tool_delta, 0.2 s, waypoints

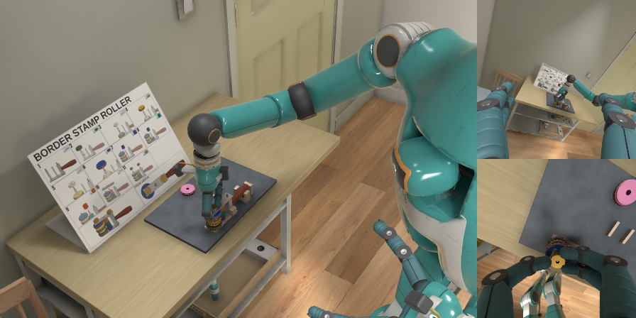R -111 928 980, -1 100 -1, 12 1 99, 11, tips 0 -15 129, 12 12 130, -12 13 130. L 124 601 501, -69 7 72, 63 -43 65, 126, tips 0 75 145, 12 -74 147, -12 -74 147. Base. Camera 993, -3 62 78, 100 5 0

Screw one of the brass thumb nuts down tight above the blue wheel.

R500500500500500553489t500504498i500497499m500495498 L500500500 B500500500
